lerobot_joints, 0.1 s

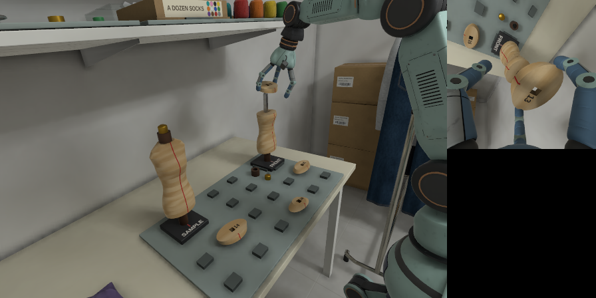R joints 14 5 76 12 69 -25, 528 -82 389, 37 7 -93, 92 15 37, 112, tips 0 -61 148, 59 29 147, -60 28 147. Torso joints 156. Base. Camera -63 650 569, 72 -55 -41, -64 -76 -10
{"j1.pos": 14.2, "j2.pos": 4.7, "j3.pos": 75.6, "j4.pos": 12.3, "j5.pos": 69.1, "j6.pos": -25.1, "grip.pos": 79, "thumb_x.pos": 0.0, "thumb_y.pos": -60.6, "thumb_z.pos": 148.1, "index_x.pos": 59.0, "index_y.pos": 28.8, "index_z.pos": 146.7, "middle_x.pos": -59.5, "middle_y.pos": 28.4, "middle_z.pos": 146.7, "t1.pos": 155.7, "forward.pos": 0.0, "left.pos": 0.0, "turn_left.pos": 0.0}

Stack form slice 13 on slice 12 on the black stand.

{"j1.pos": 15.9, "j2.pos": 11.2, "j3.pos": 65.7, "j4.pos": 13.2, "j5.pos": 71.9, "j6.pos": -26.2, "grip.pos": 68, "thumb_x.pos": 0.0, "thumb_y.pos": -60.4, "thumb_z.pos": 148.1, "index_x.pos": 44.3, "index_y.pos": 26.0, "index_z.pos": 147.5, "middle_x.pos": -44.7, "middle_y.pos": 26.3, "middle_z.pos": 147.6, "t1.pos": 155.7, "forward.pos": -0.1, "left.pos": 0.1, "turn_left.pos": 0.0}
